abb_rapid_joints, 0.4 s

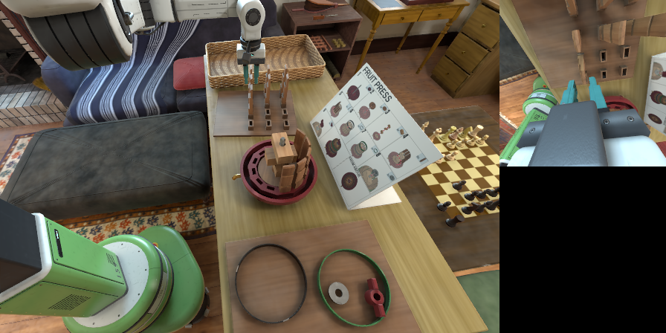R joints -73 74 94 95 -73 -88 -80, 760 177 197, 0 0 -100, 84 -54 0, 26. Torso joints 552. Base. Camera 330 -452 705, 32 48 -82, 82 -57 -1
MoveAbsJ [-73.2,73.6,93.9,94.8,-73.5,-87.8,-79.6], vmax, fine, tool0;
g_MoveTo 25.7;
Set_torso [551.7];
Set_base [0.0,0.0,0.0];

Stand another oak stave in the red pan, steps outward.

MoveAbsJ [-73.3,73.1,94.3,94.7,-72.7,-87.3,-79.6], vmax, fine, tool0;
Set_base [-0.1,0.2,0.0];
